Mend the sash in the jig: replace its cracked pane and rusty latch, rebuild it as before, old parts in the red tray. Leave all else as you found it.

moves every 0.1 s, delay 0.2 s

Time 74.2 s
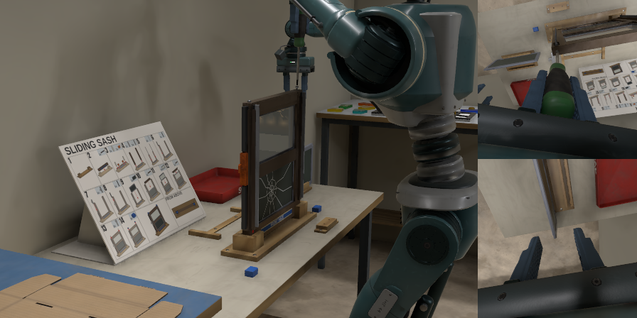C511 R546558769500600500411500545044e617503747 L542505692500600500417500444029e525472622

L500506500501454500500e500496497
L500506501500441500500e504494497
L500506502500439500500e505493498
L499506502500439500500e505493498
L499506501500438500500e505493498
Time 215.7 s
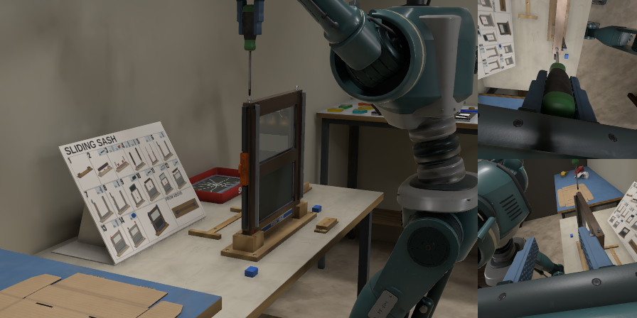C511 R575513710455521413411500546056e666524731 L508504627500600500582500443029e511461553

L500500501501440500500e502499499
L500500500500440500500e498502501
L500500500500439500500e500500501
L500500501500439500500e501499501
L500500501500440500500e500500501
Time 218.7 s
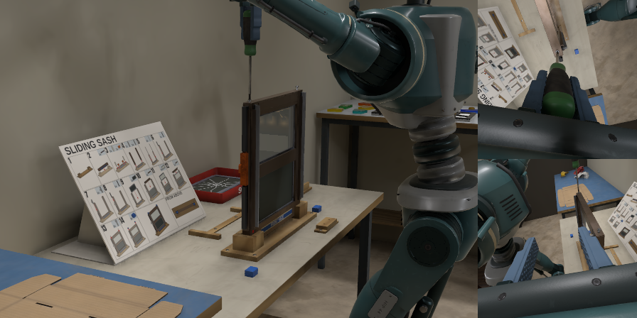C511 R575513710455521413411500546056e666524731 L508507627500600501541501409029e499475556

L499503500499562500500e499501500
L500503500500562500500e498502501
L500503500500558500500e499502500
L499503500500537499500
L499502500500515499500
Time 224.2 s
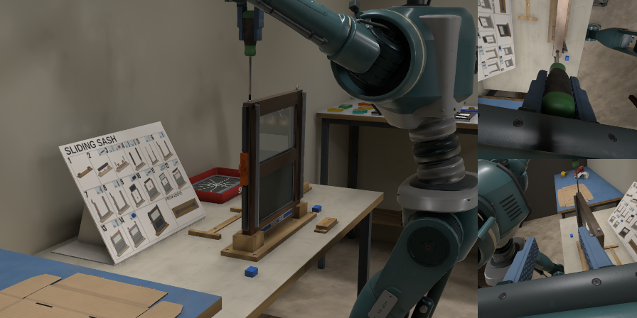C511 R575513710455521413411500546056e666524731 L508507627500600501576501435029e499475555

L499504500499561500500e499502501
L499504500499561500500e499502502
L499504500499561500500e500500501
L499504500499561500500e498502502
L499504500499558500500e500500501
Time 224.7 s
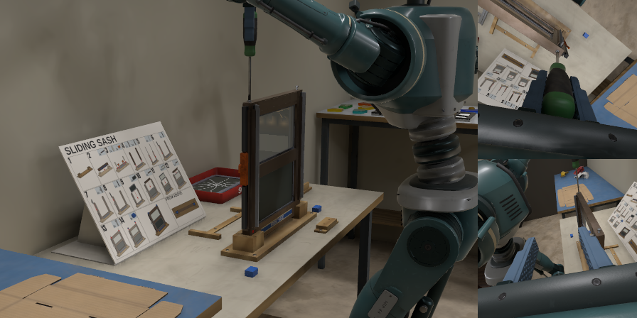C511 R575513710455521413411500546056e666524731 L507507627500600501477501403029e499476556

L499504500499538500500e501499500
hold
hold
hold
L499498500
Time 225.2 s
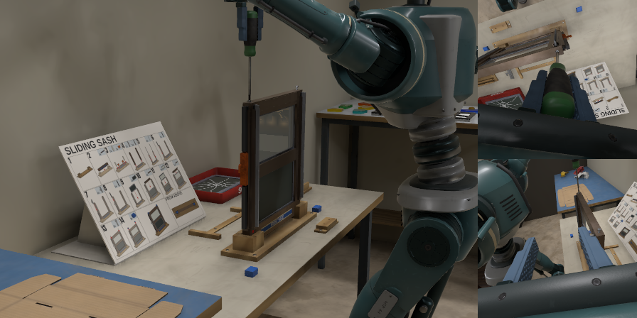C511 R575513710455521413411500546056e666524731 L507507627500600500416500446029e499475556

L499493500500497500500
L500492499500476500500
L501495499500454501500e509487496
L500498499500442501500e511484494
L500499499500440501500
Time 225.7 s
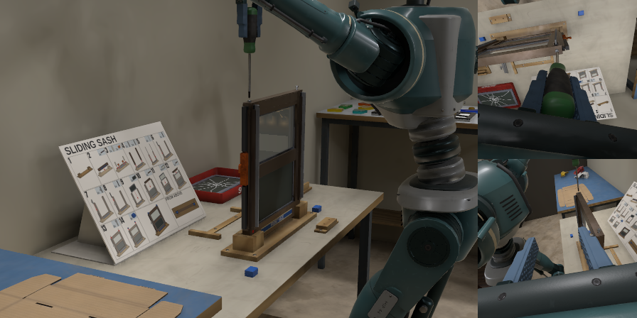C511 R575513710455521413411500546056e666524731 L507505627501600500430500428029e499474556

L500500499500440500500e511486495
L500500499500440500500
L500499499500439501500e513485496
L500499500500439501500
L500499500501439501500e514485497
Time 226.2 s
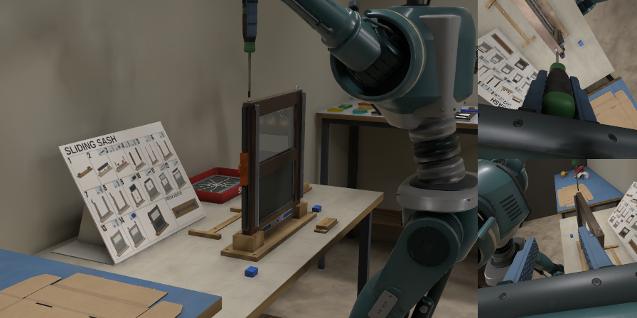C511 R575513710455521413411500546056e666524731 L507505627501600500531500405029e505467554

L501500500501440500500e515484497
L501500499501440500500
L501499500500440500500
L500500500500440500500e509493501
L500500501500439500500e503498501
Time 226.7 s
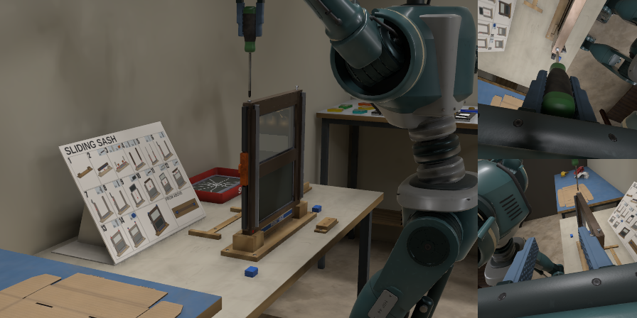C511 R575513710455521413411500546056e666524731 L508505627500600500596500473029e512459552

L500500500500439500500e499501500
L500499500500440500500e500499501
L500500500500440500500e502498500
L500500501500439501500e500500501
L500500501500439501500e498502501
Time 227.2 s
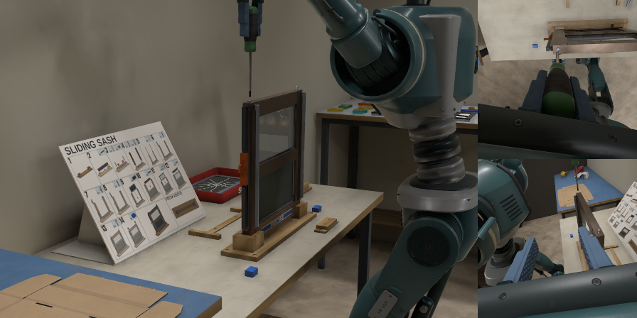C511 R575513710455521413411500546056e666524731 L508505627501600500560500580029e514457552

L500500501500440500500e499501501
L500501501501440500500e500499500
L500503501501443500500e498501500
L500503500500463500500
L500502500500486500500e498503500
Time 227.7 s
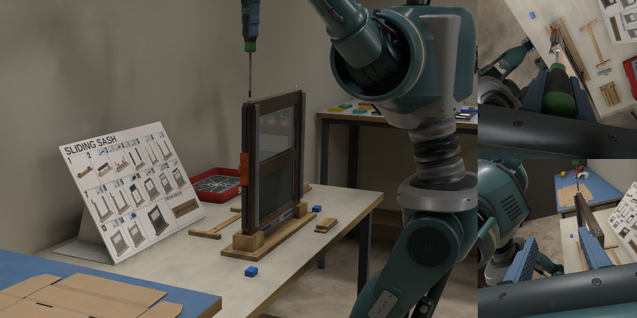C511 R575513710455521413411500546056e666524731 L508506627500600500457500590029e514457553

L500500500
hold
L500500500500500500500
L500503500
L500507500500504500500
L500506500500524500500
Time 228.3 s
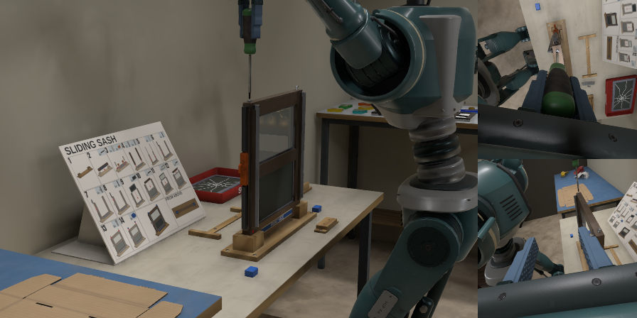C511 R575513710455521413411500546056e666524731 L508506627500600500438500578029e513458552

L500503500499546500500
L500503500499558499500e485515501
L500503499499561499500
L501503499500562499500
L501503499499562499500e487515502
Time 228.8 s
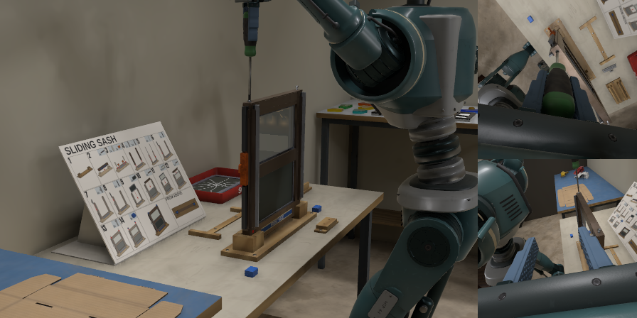C511 R575513710455521413411500546056e666524731 L508508627500600500487500599029e509462553

L500503499499561499500
L500503499499561499500
L499503499499561499500e489515504
L499503499499562499500
L500503499499561499500e491514504
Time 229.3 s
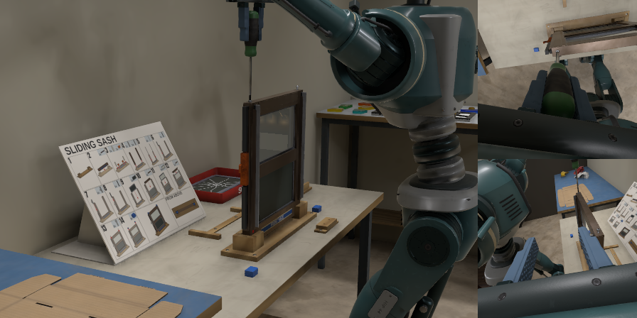C511 R575513710455521413411500546056e666524731 L508508627500600501582500557029e502470554

L500503499499561499500e493511504
L499503499499561500500e497505502
L499503499499562500500e499501501
L499503499499562500500e499501501
L499503499498560500500e499501502
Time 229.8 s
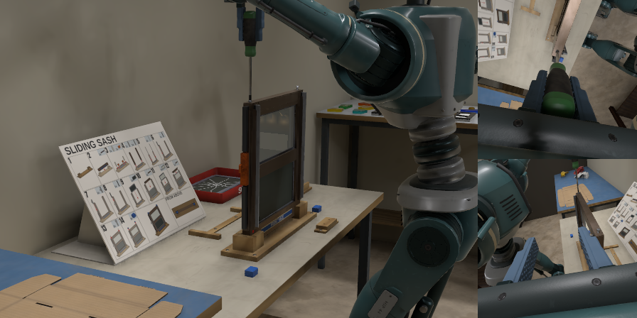C511 R575513710455521413411500546056e666524731 L508508627500600501589500454029e499476555

L500500500500493500500e500500500
hold
hold
hold
hold
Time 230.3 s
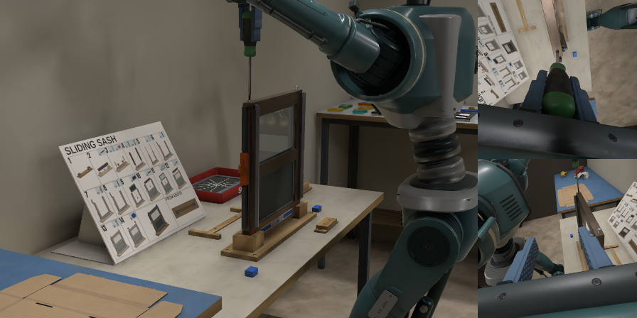C511 R575513710455521413411500546056e666524731 L507508627500600502564501423029e499476555

L500484500500498500500e506490502
L501469503500494500500e513477505
L509468516500477500500e517469516
L517485532500459500500e517471527
L520496541500448500500e518473534
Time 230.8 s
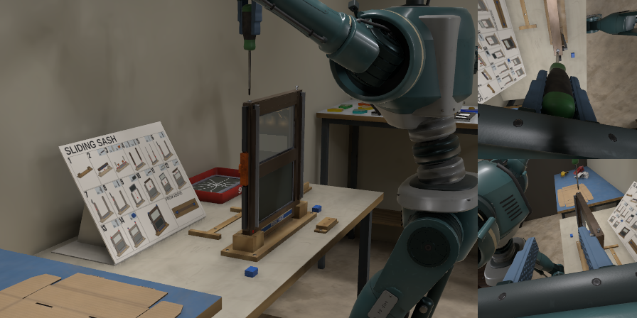C511 R575513710455521413411500546056e666524731 L507504627501600502567501425029e501472556

L521500543500444500500e520475536
L522501543501443500500e520480538
L522501543501443500500e522483539
L522500543501443500500e526484539
L522500543501442500500e530484540
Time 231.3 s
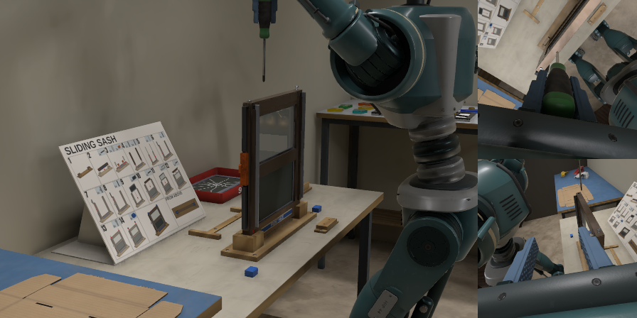C511 R575513710455521413411500546056e666524731 L518498647500600501600500506029e511458573

L522500543501442500500
L522500543501443500500e525498542
L521501543501443501500e518508543
L522501543501443500500e515514544
L521501541501445500500e518515543
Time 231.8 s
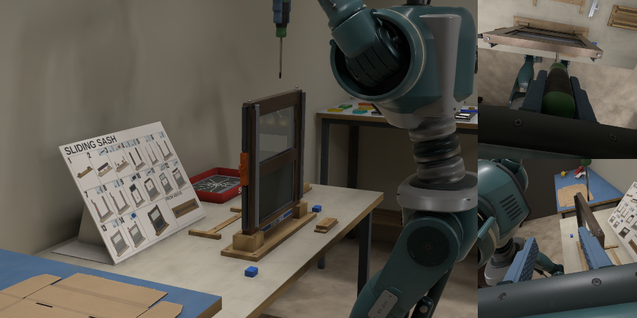C511 R575513710455521413411500546056e666524731 L530498670500600500545500589029e525452595

L520501538501449500500e521516540
L516501529501460501500e518514531
L510501519501474501500e513511520
L504500509501487500500
hold
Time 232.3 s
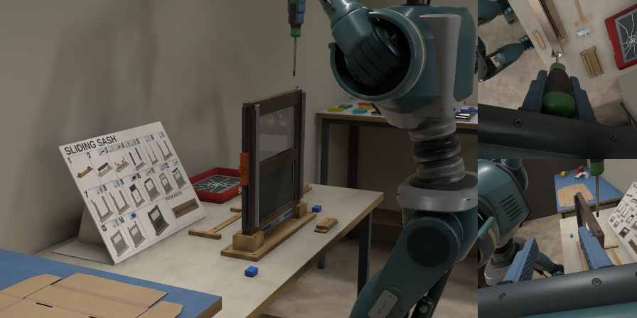C511 R575513710455521413411500546056e666524731 L540499690500600499456501590029e535460617

hold
hold
L501509499
L502518499
L502520499e489505499
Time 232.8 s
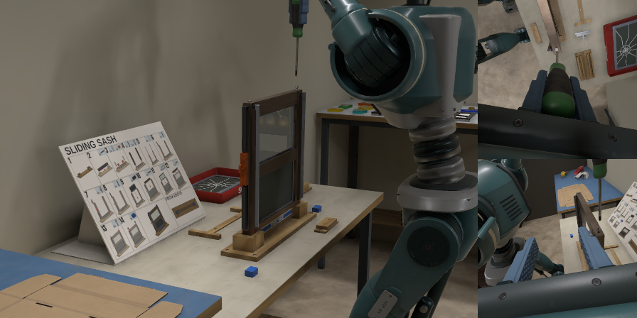C511 R575513710455521413411500546056e666524731 L541499692500600500446500584029e537461619

L501514500e489506500
L501507500
L500503500
L500503500
hold
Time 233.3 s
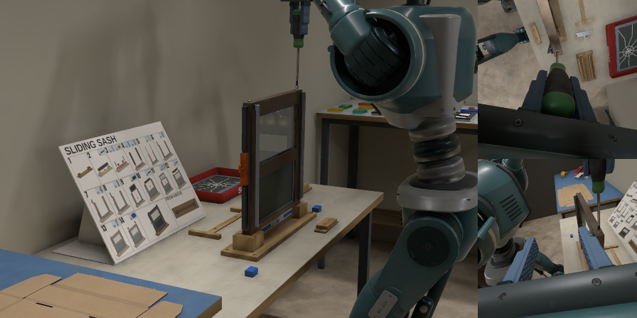C511 R575513710455521413411500546056e666524731 L542506692500600500446500584029e532463618

L500503500499504500500
L501504500499525500500
L501505500498547500500
L501505499498558500500e491510503
L500505499498561499500e492509502
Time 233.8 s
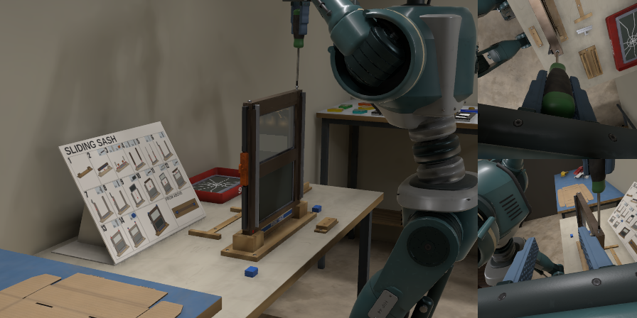C511 R575513710455521413411500546056e666524731 L542506692500600501458499591029e531463618

L500504498498562499500e491509502
L500504499498561500500e491510503
L500504499498561500500e492511504
L500504498497561500500e494511504
L500504498497562500500e494511504
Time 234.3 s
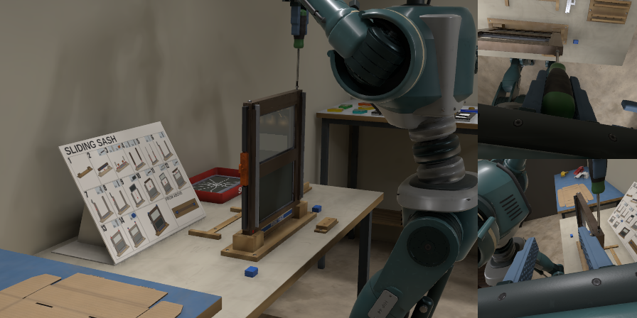C511 R575513710455521413411500546056e666524731 L542506692500600501559499581029e527468619

L500504498497562500500e495510505
L499504499497561500500e496509505
L499504499497561500500e499503502
L499504499497562500500e500503502
L499504499497562501500e501502502
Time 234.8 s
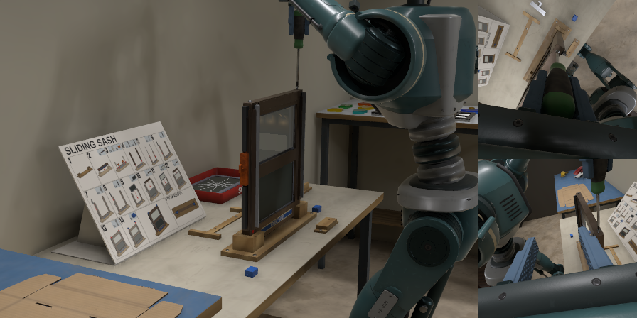C511 R575513710455521413411500546056e666524731 L542506691500600502597500474029e524472621

L499504499497561501500e501502502
L499504499497561501500e501501502
L498504499497561501500e502500502
L499504500497561501500e502503503
L499504500497562501500e503501502
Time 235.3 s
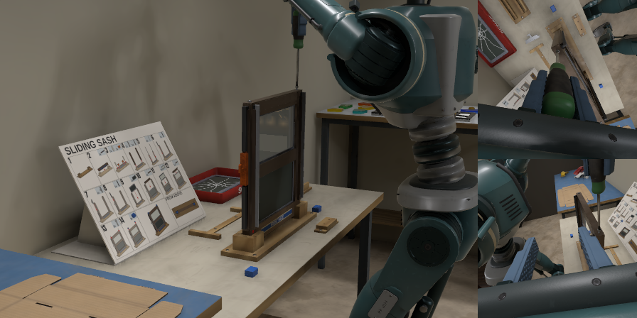C511 R575513710455521413411500546056e666524731 L541506692500600502521502402029e524472621

L499504500497562501500e502501502
L499504500498561501500e500503503
L499504500498557501500e502500501
L499504500498537501500e502498500
L499504500499515501500e501499501
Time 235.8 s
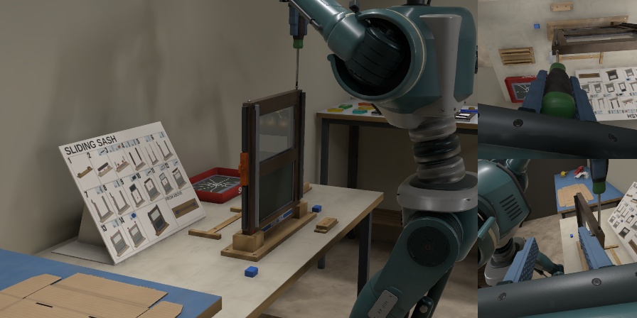C511 R575513710455521413411500546056e666524731 L541506692501600501423501436029e524473621

Le500501501
L499504500
L499503500
L499498500
L499493500499496500500
L499491500499476500500
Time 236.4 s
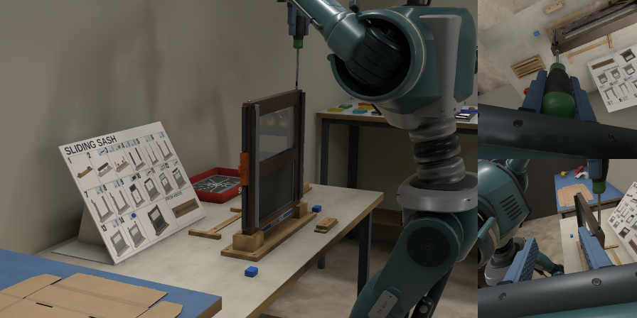C511 R575513710455521413411500546056e666524731 L541506692501600501411501455029e525472621

L501494499500454501500e507491498
L501498499501442501500e505489495
L500499499501440501500
L499500499501440500500e505492496
L500500500501439500500
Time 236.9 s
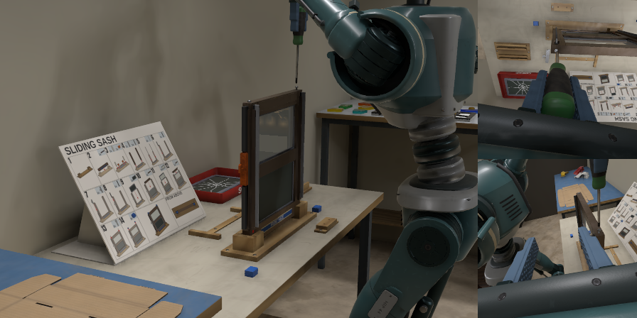C511 R575513710455521413411500546056e666524731 L541504692500600500447500415029e527469621

L500500499501439500500e506490495
L500499499501439500500
L500499499501440500500e507490495
L501500500501440500500
L501500500501440500500e510491497
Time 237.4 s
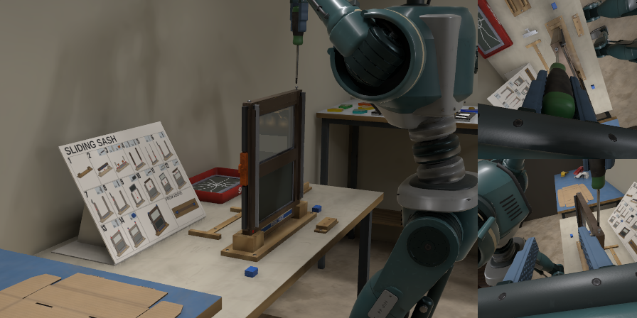C511 R575513710455521413411500546056e666524731 L541504691500600500551500414029e530465619

L501500500501439500500e505495498
L501499500501439501500
L500500500501440500500e500500500
L500500501501440500500
L500500501501440500500e500501500
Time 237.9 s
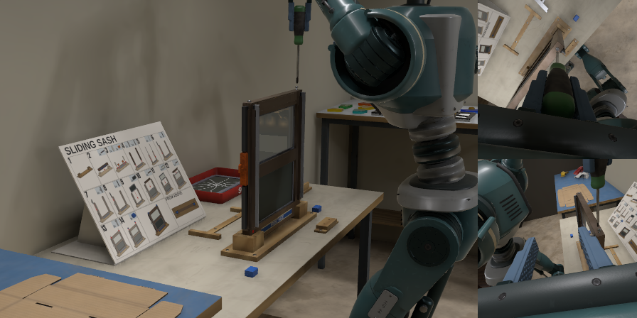C511 R575513710455521413411500546056e666524731 L542504691500600500600500506029e534461618

L501499501501439500500e499501501
L501500500501439500500
L500500500501440500500e500501500
L500500501501440500500
L499501501501439500500e499501501
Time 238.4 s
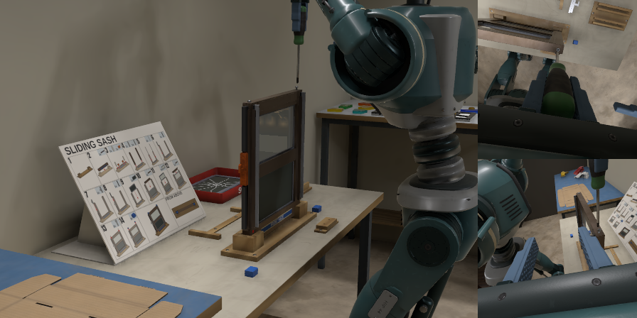C511 R575513710455521413411500546056e666524731 L542504692500600500540500591029e534461618

L500503501501443501500
L500507500501464500500e494503500
L500509500500490500500e491506500
L500507499499522500500e490508501
L500503499499546500500e491508502
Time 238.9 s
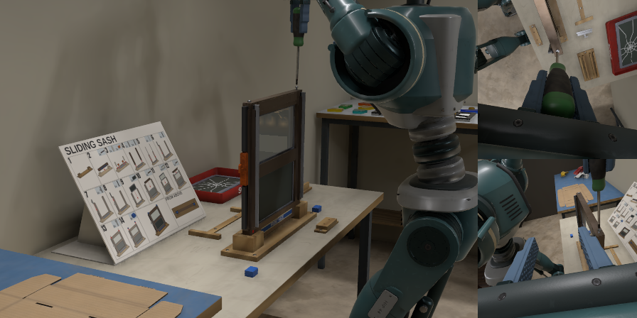C511 R575513710455521413411500546056e666524731 L542505692500600500449500586029e534462618

L500503499499558500500
L500503499498561500500e493507502
L500503499498562500500
L500503499498562500500e494508503
L500503499498562500500
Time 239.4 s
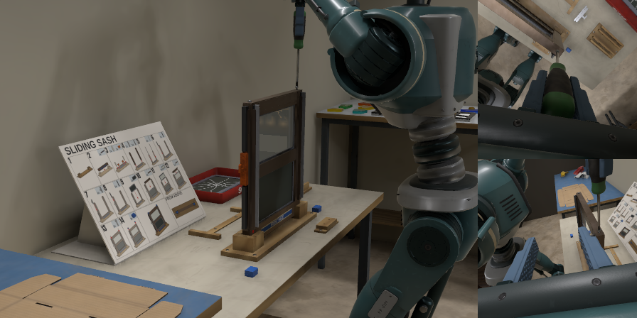C511 R575513710455521413411500546056e666524731 L542506692500600501519499598029e529466619

L500503499498562500500
L500503499497561500500e495510504
L499503499497561500500
L499503499497562500500
L499503499498562500500e496508503
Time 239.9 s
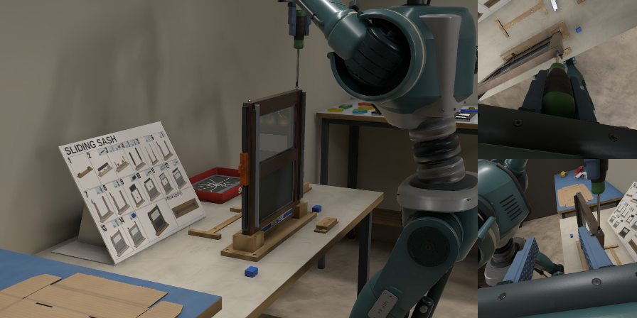C511 R575513710455521413411500546056e666524731 L542506692500600501596500528029e525470620

L499503499498562500500e500500500
L499503499498562500500
L499503499497562501500e502500501
L499503500497562501500e503499500
L500503500498561501500
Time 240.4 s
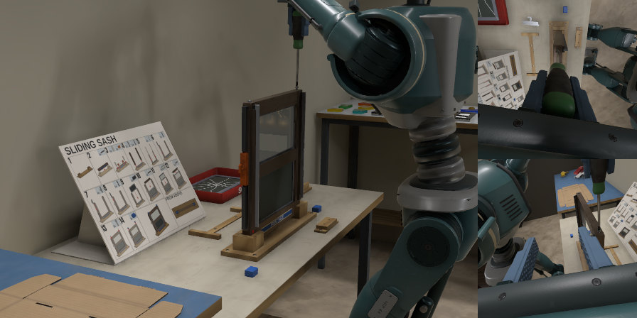C511 R575513710455521413411500546056e666524731 L541506692501600502569501427029e524473621

L499503500498562501500e501501502
L499503500498562501500
L499503500498562501500e502500501
L500503500498561501500e502499501
L500503500498557501500
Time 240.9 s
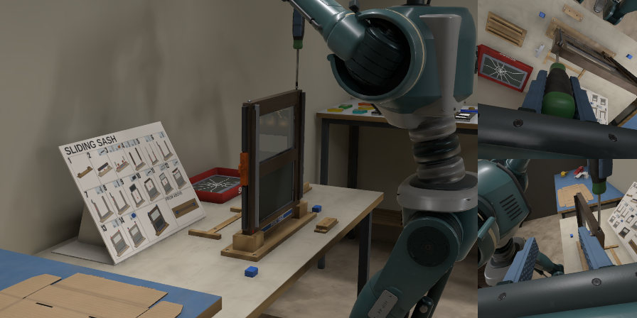C511 R575513710455521413411500546056e666524731 L541506692501600501467501406029e524473621

L500503500498538500500
L499503500499516500500
hold
hold
L500497500e505495500
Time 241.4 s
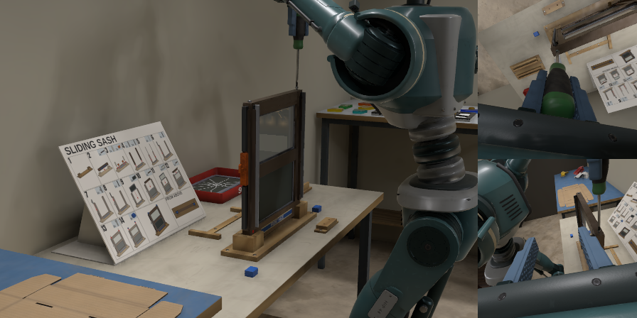C511 R575513710455521413411500546056e666524731 L541506692500600501411501455029e524474622

L500492500499496500500e508491499
L499491500500476501500e511485497
L500495499501454501500e509486495
L500498499501442500500e506489495
L499499499501440500500
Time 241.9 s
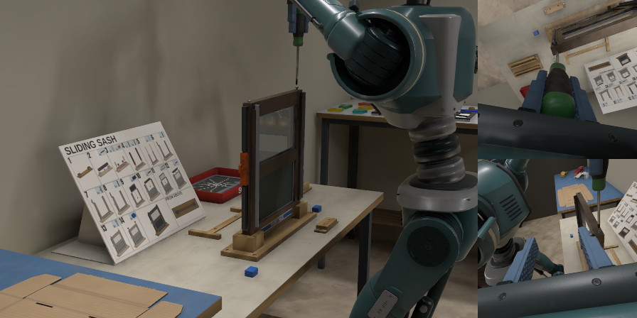C511 R575513710455521413411500546056e666524731 L541504692500600500417500444029e527471622

L499499500501440500500e505491496
L500500499501440500500
L500499499501439500500
L500500499501439500500
L500500500501439500500e508492497
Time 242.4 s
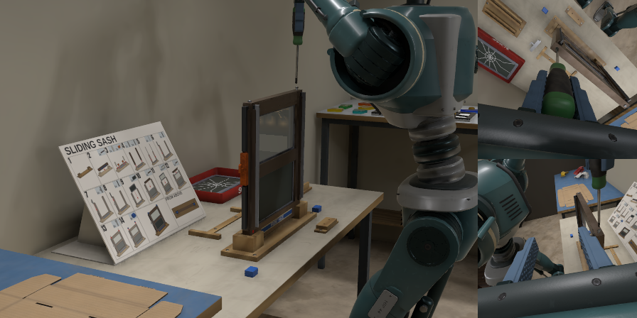C511 R575513710455521413411500546056e666524731 L541504692500600500509500400029e529466619

L501500499501440500500
L501499500501440500500e510491497
L500499500501439500500
L500499500501439500500e502498500
L501500500501440500500
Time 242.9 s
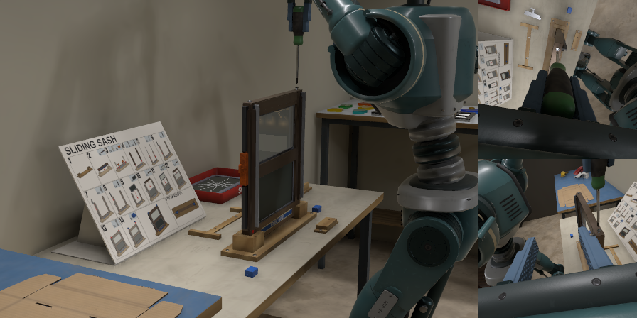C511 R575513710455521413411500546056e666524731 L541504691500600500593500463029e533462618

L501500500501440500500e500501501
L501500500501439500500
L501500500501439500500e499501501
L500500501501440500500e498502502
L500500501501440500500
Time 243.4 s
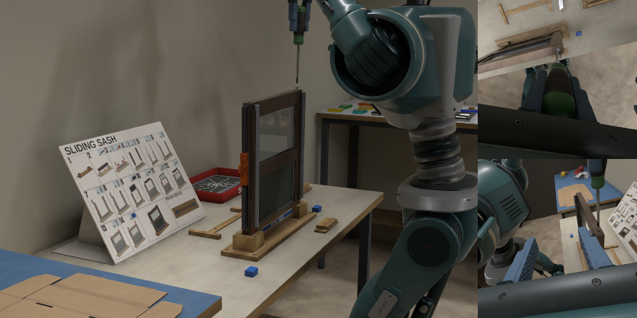C511 R575513710455521413411500546056e666524731 L542504691500600500575500566029e534461618

L500500501501439500500e501501501
L500501501501439500500e498503501
L500504501501444500500
L499507500501464500500
L500509500500490500500
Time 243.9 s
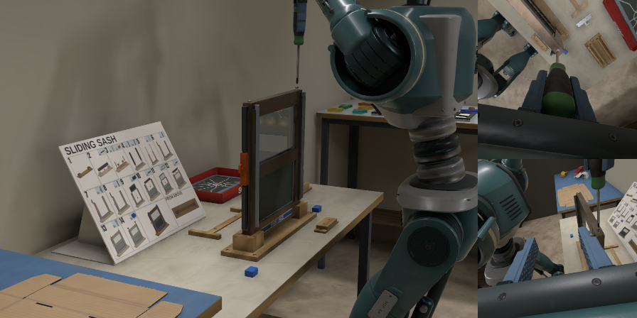C511 R575513710455521413411500546056e666524731 L542504692500600500476500597029e534462618

L500506499500521500500
L501503499499546500500
L501502499498559500500
L500502500498562500500e492509502
L500502499498561499500e495505501
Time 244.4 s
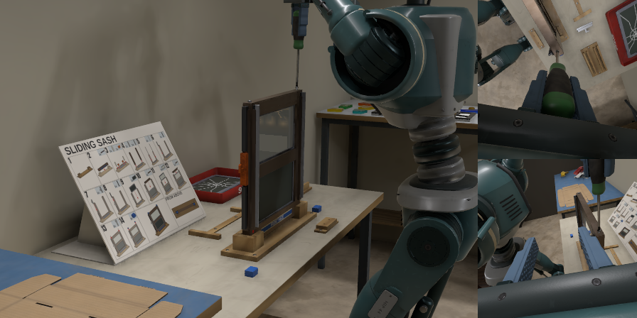C511 R575513710455521413411500546056e666524731 L542507692500600501476499597029e531463618

L500502499498561499500
L500502499498562500500e493509502
L500502499498562500500
L500503498498562500500e493509503
L499503498498561499500
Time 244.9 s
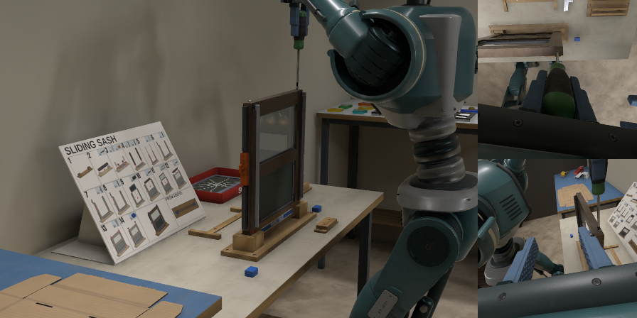C511 R575513710455521413411500546056e666524731 L542507692500600501575500566029e528467619

L499503499498562500500
L499503499497562500500e497509505
L500503499497562500500
L500503499497561500500e501502502
L499503499498561500500
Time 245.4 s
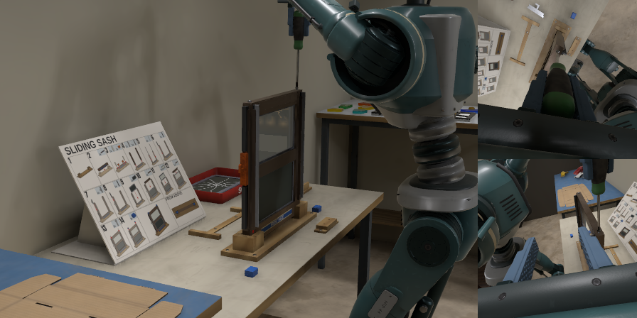C511 R575513710455521413411500546056e666524731 L541507692500600501593500463029e524472621

L499503500498562501500e501500501
L499503500498562501500e502499501
L499503500497561500500
L499503500498561500500e501501501
L499503500498562500500
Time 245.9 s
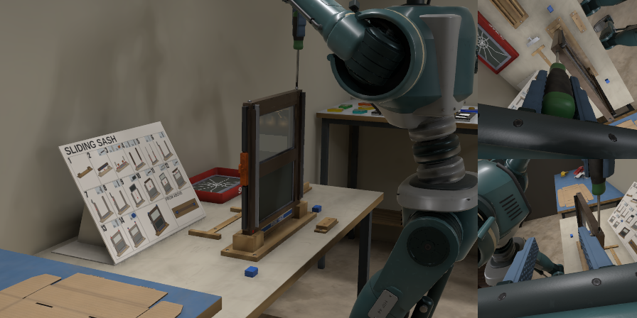C511 R575513710455521413411500546056e666524731 L541507692500600501509501400029e524473621

L500503500498562501500e501500501
L500503500498558501500e502498500
L500503500499537500500
L499502500499515500500
hold
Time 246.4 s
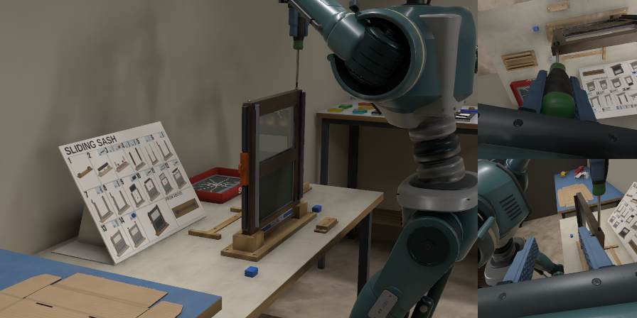C511 R575513710455521413411500546056e666524731 L541507692500600500423500437029e525473622

hold
L500497499
L500492499500496500500
L499491499500476500500
L500495500501454501500e507491498
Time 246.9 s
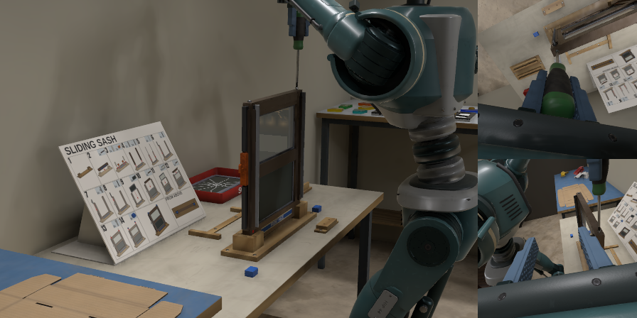C511 R575513710455521413411500546056e666524731 L541507692500600500411500455029e525473622

L500498500501442501500e507489496
L500499500501440500500
L499499499501440500500e504492496
L499500499501440500500
L500500499501440500500e506490496
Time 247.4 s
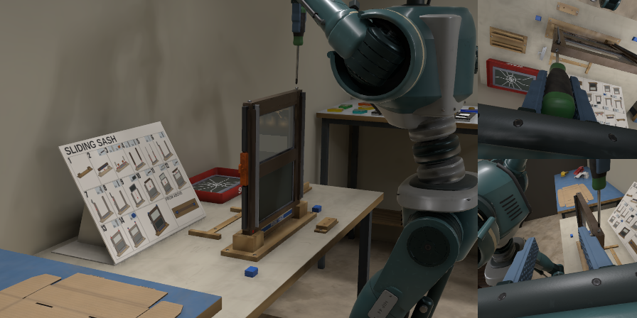C511 R575513710455521413411500546056e666524731 L541504692500600500467500406029e528469621

L500500499501439500500
L500499500501439500500e508491496
L500499500501440500500
L500499500501440500500e510491497
L501500499501439500500
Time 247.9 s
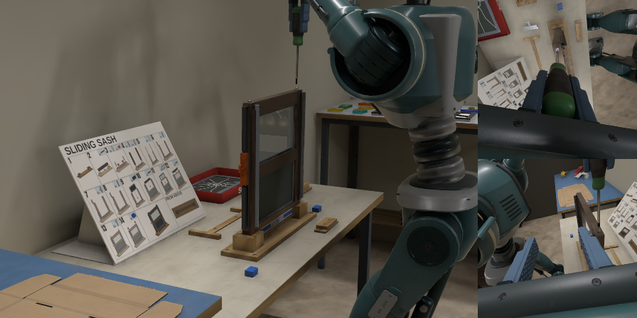C511 R575513710455521413411500546056e666524731 L541504692500600500569500427029e531464619

L501500499501439500500
L501500500501440500500e499501501
L500500501501440500500
L500500501501439500500e499502501
L501499500501439500500
